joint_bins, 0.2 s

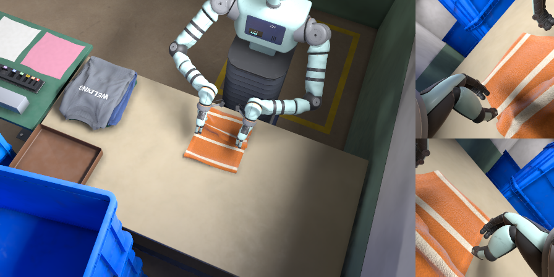R joints 46 36 -51 97 49 -89 87, 529 -127 875, -1 0 -100, 100 0 -1, 29, tips 13 18 104, 18 60 105, 3 60 106. L joints 46 27 -50 95 46 -96 90, 521 73 876, 0 0 -100, -100 -1 0, 29, tips 13 -19 104, 18 -60 105, 3 -60 105. Torso joints 302. Base. Camera 1490 206 2671, -45 -14 -88, -38 93 5

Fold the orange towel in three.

128 123 125 112 119 143 120 92 128 128 128 128 128 128 128 128 128 129 125 124 111 119 146 120 92 128 128 128 128 128 128 128 128 128 128 128 128 128
